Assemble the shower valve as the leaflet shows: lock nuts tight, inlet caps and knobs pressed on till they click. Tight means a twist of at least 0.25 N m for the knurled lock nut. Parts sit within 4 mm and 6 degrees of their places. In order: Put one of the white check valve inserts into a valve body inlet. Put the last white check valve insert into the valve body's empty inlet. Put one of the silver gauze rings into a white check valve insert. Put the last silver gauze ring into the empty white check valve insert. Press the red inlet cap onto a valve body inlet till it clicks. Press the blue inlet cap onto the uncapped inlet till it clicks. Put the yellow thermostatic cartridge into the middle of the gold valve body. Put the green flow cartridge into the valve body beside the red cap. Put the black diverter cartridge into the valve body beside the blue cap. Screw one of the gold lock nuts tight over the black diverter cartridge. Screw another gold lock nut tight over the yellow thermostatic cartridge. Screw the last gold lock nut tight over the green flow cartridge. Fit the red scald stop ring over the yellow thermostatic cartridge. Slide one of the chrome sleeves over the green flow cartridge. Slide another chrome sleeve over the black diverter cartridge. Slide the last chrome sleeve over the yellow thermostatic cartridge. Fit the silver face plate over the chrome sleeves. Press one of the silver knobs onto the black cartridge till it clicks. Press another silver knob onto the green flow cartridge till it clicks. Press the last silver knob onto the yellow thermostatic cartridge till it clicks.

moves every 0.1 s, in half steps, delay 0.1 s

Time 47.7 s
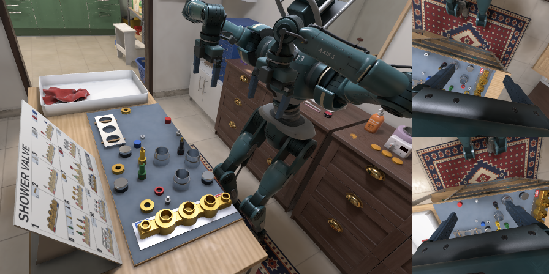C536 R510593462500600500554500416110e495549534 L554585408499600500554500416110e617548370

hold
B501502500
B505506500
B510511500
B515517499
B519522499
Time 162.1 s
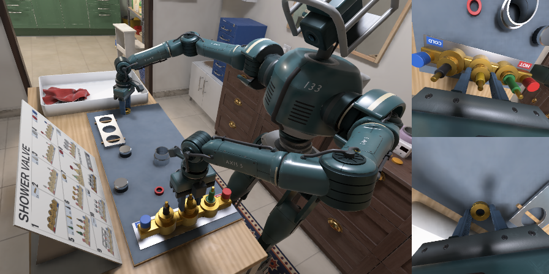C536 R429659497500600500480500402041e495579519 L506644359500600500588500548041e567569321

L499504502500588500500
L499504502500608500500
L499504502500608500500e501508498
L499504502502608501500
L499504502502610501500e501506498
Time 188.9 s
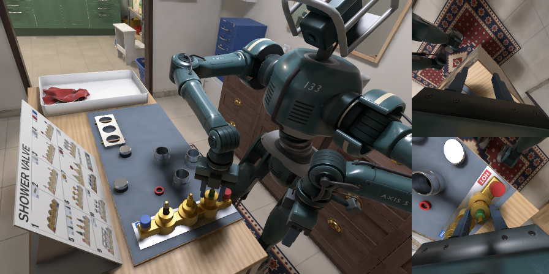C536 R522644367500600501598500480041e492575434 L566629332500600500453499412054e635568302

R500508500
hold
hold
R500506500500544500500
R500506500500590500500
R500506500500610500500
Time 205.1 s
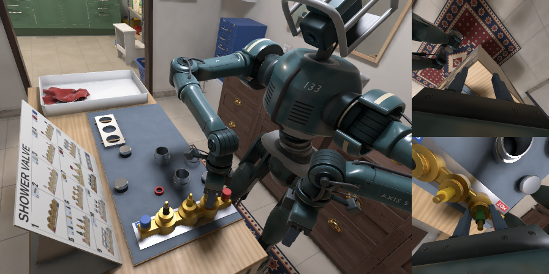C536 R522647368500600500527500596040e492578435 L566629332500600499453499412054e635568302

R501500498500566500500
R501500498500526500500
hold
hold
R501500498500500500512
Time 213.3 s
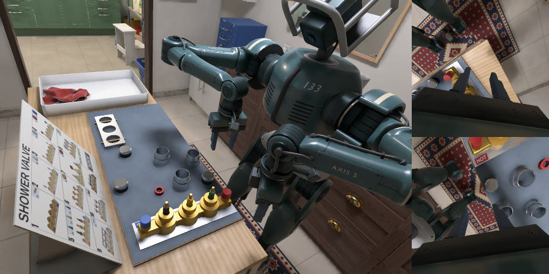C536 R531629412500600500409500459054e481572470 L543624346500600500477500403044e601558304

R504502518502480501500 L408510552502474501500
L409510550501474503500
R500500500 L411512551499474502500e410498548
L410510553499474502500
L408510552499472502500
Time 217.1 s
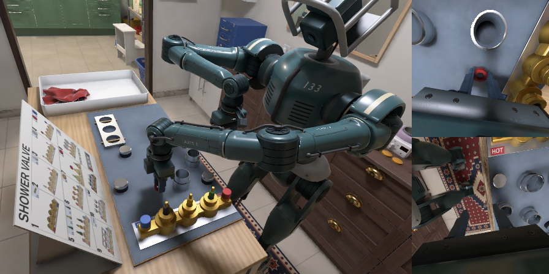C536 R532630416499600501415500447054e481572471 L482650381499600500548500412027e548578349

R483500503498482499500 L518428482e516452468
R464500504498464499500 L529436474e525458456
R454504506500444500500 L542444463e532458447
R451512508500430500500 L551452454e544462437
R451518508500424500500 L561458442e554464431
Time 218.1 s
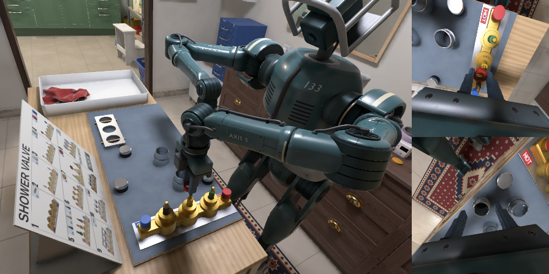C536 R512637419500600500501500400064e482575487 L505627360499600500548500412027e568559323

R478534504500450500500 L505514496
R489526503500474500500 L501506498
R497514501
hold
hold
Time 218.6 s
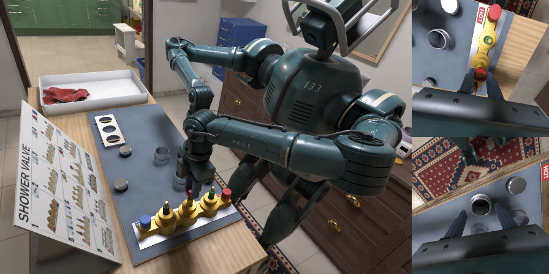C536 R508644420500600501532501405064e483579490 L506629360499600499548500412027e569560321

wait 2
R501520498 L500510500
R501538498 L501520498
R500540500 L501524498
R498526499500500500478 L500522500
R500514500 L502518501
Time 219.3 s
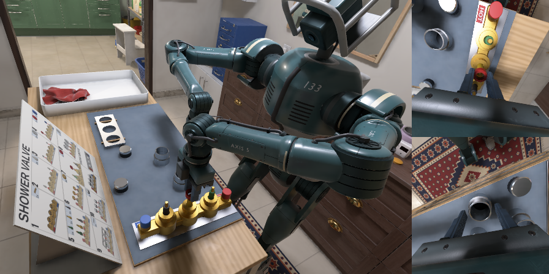C536 R508650420500600501532501405064e483582489 L506633359499600500547500412027e569562321

L500514500
L500508500
R500500500
hold
R500500500500500500491
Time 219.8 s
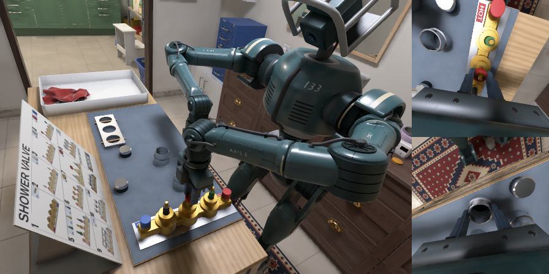C536 R508651420500600501532500405049e483583489 L506636360499600499547500412027e568563321

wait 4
L500512500
L500526500
L500532500
L500528500
L500516500
L500506500500498500515
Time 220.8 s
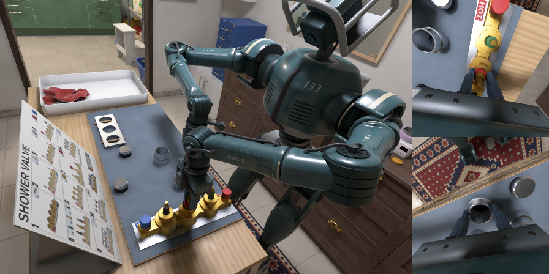C536 R508651420500600501532501405049e483583489 L506641359500600499547500412027e568566321

Le499496502
L500500500
hold
L500492500
L501474498
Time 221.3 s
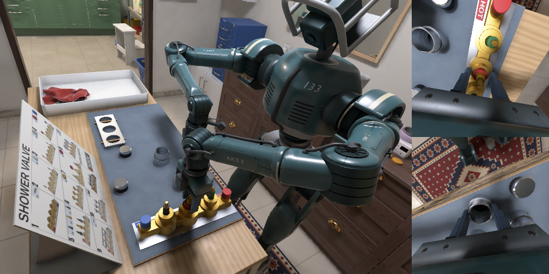C536 R508651420500600501532500405049e483583489 L506642359500600499548500412042e568566321

R500496500 L501450498
R500474500 L509436496
R500448500e499470502 L522434493e527462487
R503426495e498458499 L539448486e538464479
R505414487 L553464480
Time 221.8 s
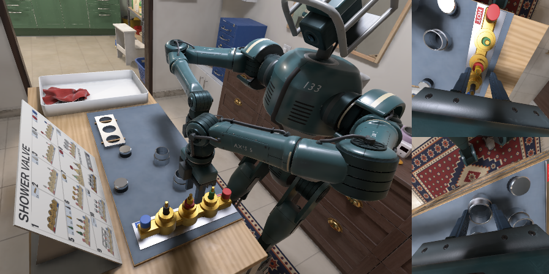C536 R508646420500600500532500405049e483580489 L508630359499600499548500412042e571560319

R509416469 L572482474
R513430453 L586496468
R520446431 L598506463
R523458415 L602508463e599502456
R527466404 L602508463501500498500e601504464
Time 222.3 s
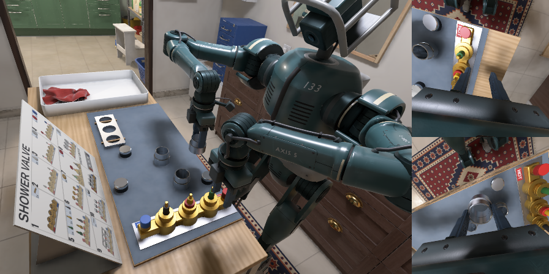C536 R510626410500600501532500405049e481570479 L528625351499600499548500412042e589557309

R527470399 L602508463e608512470
R528472397 L601508462e611518476
R527472399 L597508464e611522485
R525480407 L577506472
R521494419 L555504481
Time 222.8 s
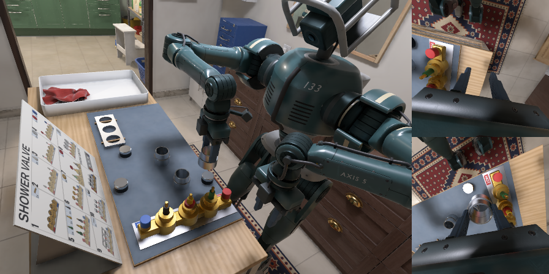C536 R517618383500600501532501405049e486565450 L555627341499600500548500412042e618560302

R517518437 L528502490
R510544454
R505562473
R501564489499500502500
R499552497
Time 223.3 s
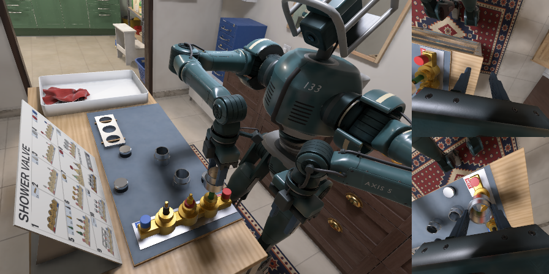C536 R522625368500600501532501405049e492569436 L562628338500600499548500412042e627563302

R500534500
R500516500
hold
hold
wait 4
R500504500
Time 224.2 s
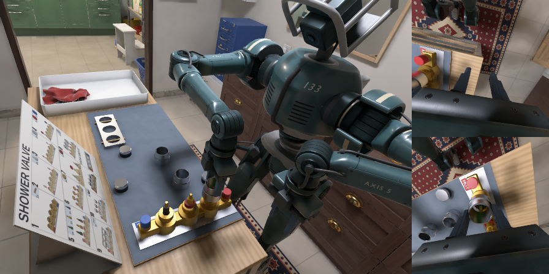C536 R522633368500600501532501405049e492573436 L562628338500600499548500412042e627563301

R499510497
R499516497
R500518500
R502512501
R500504500
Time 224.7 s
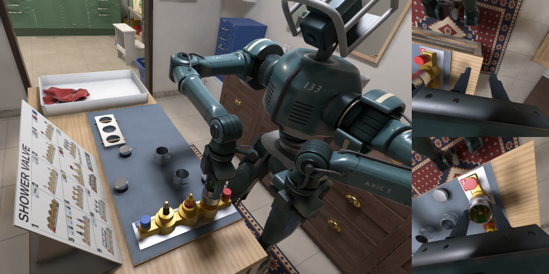C536 R522636368500600501532501405049e492575435 L562628338500600499548500412042e627563301

hold
hold
R500510500
R500520500
R500526500
R500524500
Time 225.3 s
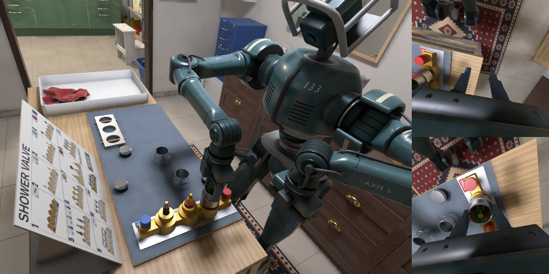C536 R522639367500600501532501405049e492576435 L562628338500600499548500412042e627563302

R500516500
R500504500498500499510
hold
R500500500
hold
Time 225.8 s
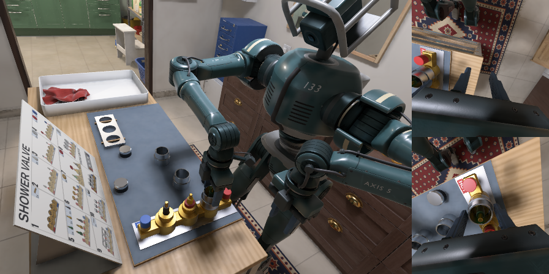C536 R522642367500600500532500405059e492578435 L562628338500600499548500412042e627563302

R500492500
R500472500
R498450504
R488440514e493458514
R480442526500498500505e486464527
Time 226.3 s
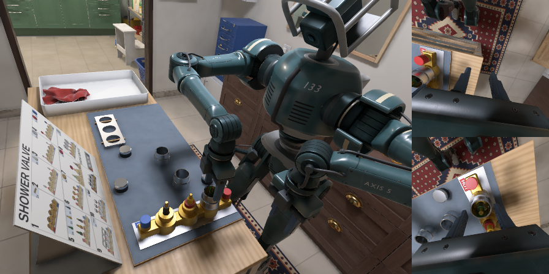C536 R521633369500600500532500405059e491572437 L562628338500600499548500412042e627563301

R465458543502496501500e478476547
R453482557500496500500 L500500500
R441502571500494500500
R434510581500492500500
R430518588501492498500
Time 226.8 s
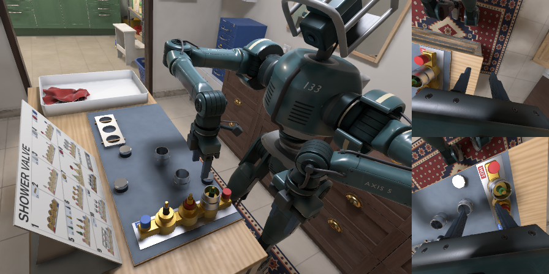C536 R509628382499600500536500407064e485570450 L562628338500600499548500412042e627563302

R429520585501492498500
R429520585502492501500
R429520585502490501500
R431522586500490500500
R434526581500492500500e508508585
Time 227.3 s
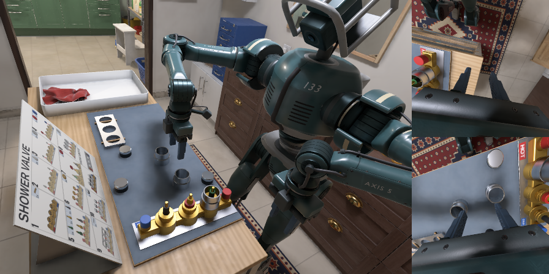C536 R491633406500600500544500410064e481573477 L562628338500600499548500412042e627563301

R446534567500494500500e510506564
R457542548500494500500
R474540529
R489530512
R498516504
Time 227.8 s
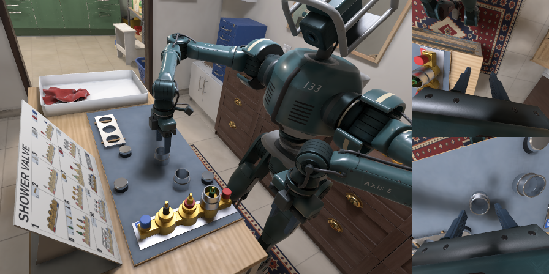C536 R479643419500600500548500412064e483576493 L562628338500600499548500412042e627563301

hold
hold
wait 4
R500520500
R501538498
R500538500
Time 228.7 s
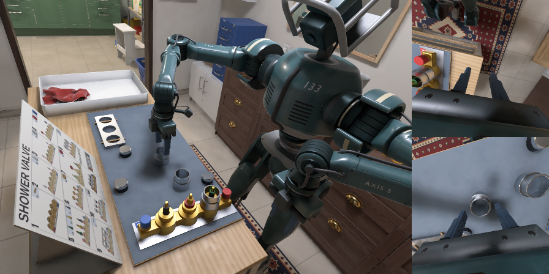C536 R480646420500600500548500412064e483579493 L562628338500600499548500412042e627563301

R498524499500500500478
R500512500
R500506500
hold
hold
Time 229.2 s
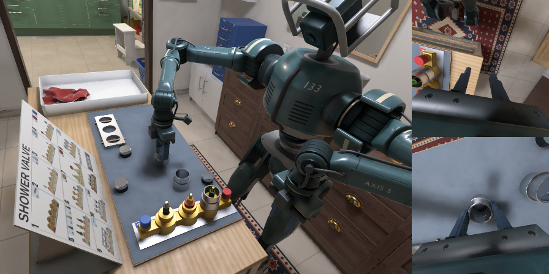C536 R479651419500600500548500412049e483580492 L562628338500600499548500412042e627563301

hold
R500476500500500500492
R501450498
R501422494
R503410486
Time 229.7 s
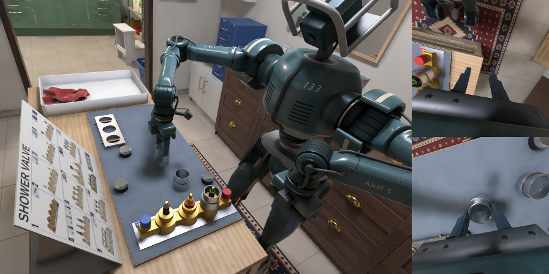C536 R479642419500600500548500412048e483577493 L562628338500600499548500412042e627563301

R507416470
R509432448
R512450423e491468421
R516462407e494472407
R518470399
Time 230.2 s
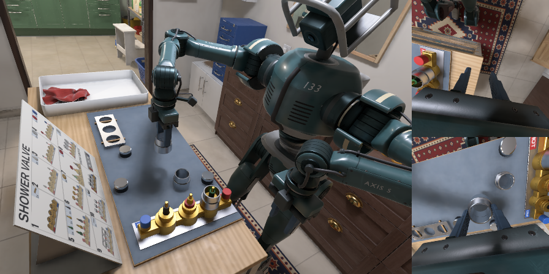C536 R482625403500600500548500412048e482568477 L562628338500600499548499412042e627563301

R517474396499500502500
R518478395
R518476395
R518476395
R517478396
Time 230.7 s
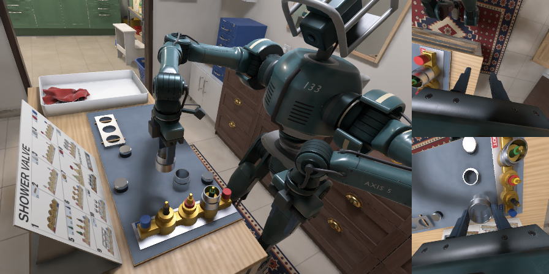C536 R486619378500600501548501412048e484566455 L562628338500600499548499412042e627563302

R517484401
R515496409
R511520427
R507544447
R502562470
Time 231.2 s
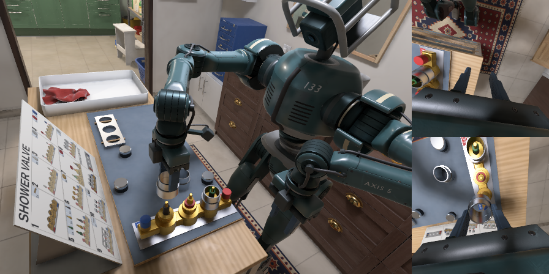C536 R490619355500600501548501412048e496566430 L562628338500600499548500412042e627563302

R500568487
R497554496
R498534499
R500516500
hold
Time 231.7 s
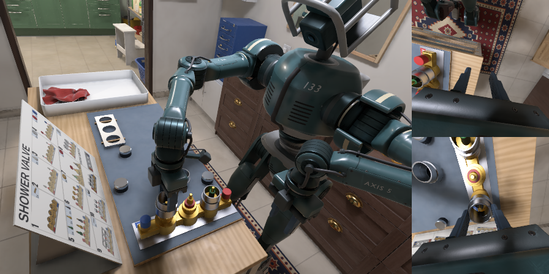C536 R490632352500600500548500412048e499573426 L562628338500600499548500412042e627563301

hold
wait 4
R497504501
R497510501
R500516500
R500518500
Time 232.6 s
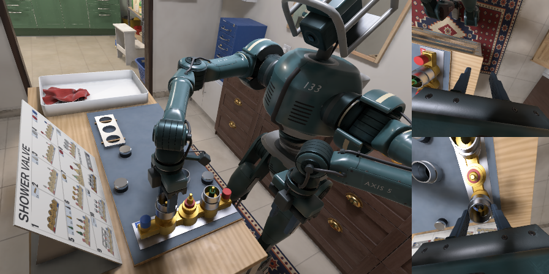C536 R490634352500600500548500412048e498574426 L562628338500600499548500412042e627563301

R500514500
R500506500
hold
hold
R500510500
R500520500
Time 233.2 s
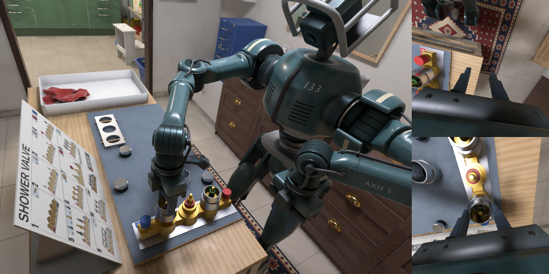C536 R490636352500600500548500412048e499576426 L562628338500600499548500412042e627563302

R500526500
R500524500
R500514500
R500504500500500500510
hold
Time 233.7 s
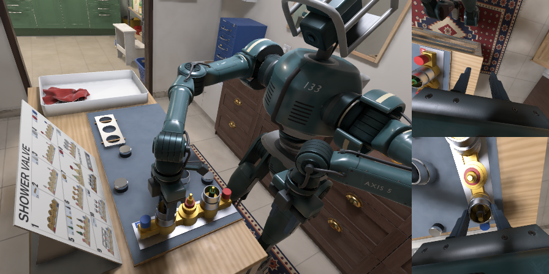C536 R490641352500600500548500412048e499578426 L562628338500600499548500412042e627563302

R500500500
hold
R500494500
R500474500
R498450504 L499498502500500500522
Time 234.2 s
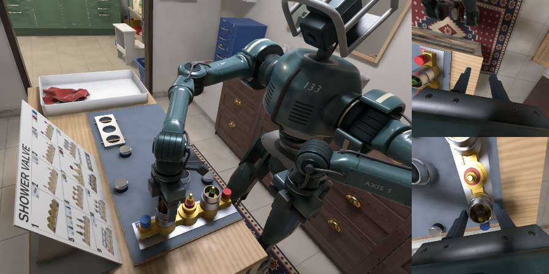C536 R490641352500600500548500412058e499578426 L562628338500600499548500412042e627563302

R489430517 L492482507
R477426536500502500533 L479468519
R461450559500516500500 L454472537
R448480579500530500500 L434488554
R439502588501538498500 L421502565e384470517
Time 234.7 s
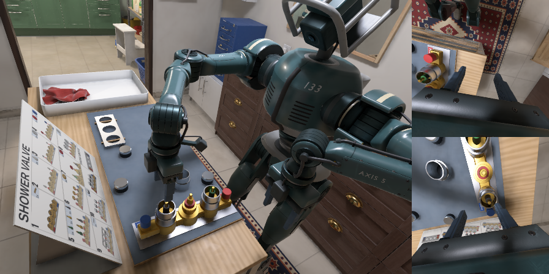C536 R486626359499600500544500410069e493570433 L558623342500600499548500412064e620559302

R439510588501540498500 L420510569e383472526
R441514589501540498500 L420512569
R442514592500538500500 L420512569
R440514591500538500500 L418512568
R440514591500538500500 L418512568
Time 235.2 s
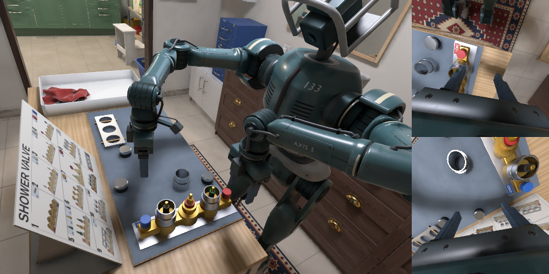C536 R470628383500600500510500400091e484571456 L536625360500600499548499412064e589554310

R441514589501540498500 L418512568e408506561
R441514589501540498500 L418512568e414508566
R441514589500538500500 L418514568e422510568
R441514589500538500500 L418516568
R441512589500538500500 L423522562
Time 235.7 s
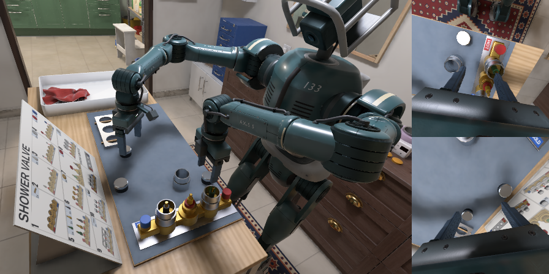C536 R454632407500600500474500404091e481573477 L515628379500600500548500412064e565556326

R438514590502538501500e507500556 L434532554
R439514588502538501500e508500549 L451544538
R439512588500540500500e508502542 L468554524
R441512589500540500500 L484548510
R441514589500538500500 L494532504
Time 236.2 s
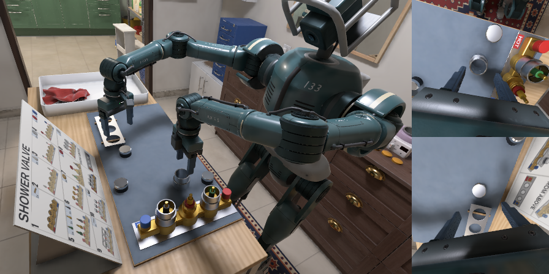C536 R438635431500600500441500419091e483573491 L499638392500600500548500412064e552565341

R441520589500538500500 L498516499
R444526583500538500500
R455540567500536500500
R469554547502530501500
R483548525502518501500
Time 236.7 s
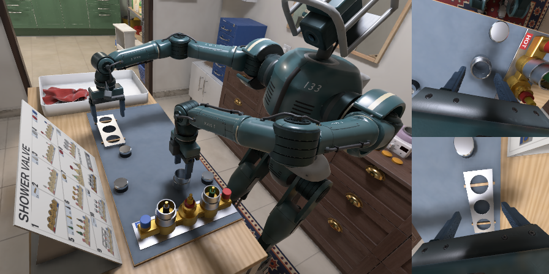C536 R423643454501600500415500447091e484578496 L499642393500600500548500412064e551567342

R493534510501508503500
R499516502
R500506500500500500500
hold
hold
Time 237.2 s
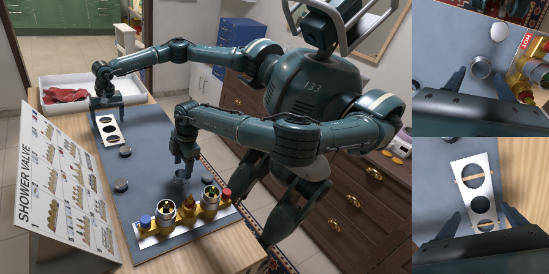C536 R422650457500600500412500452091e484580495 L499642393500600500548500412064e551567342

hold
L502520501
L502538501
L502538501
L502526501500500500478
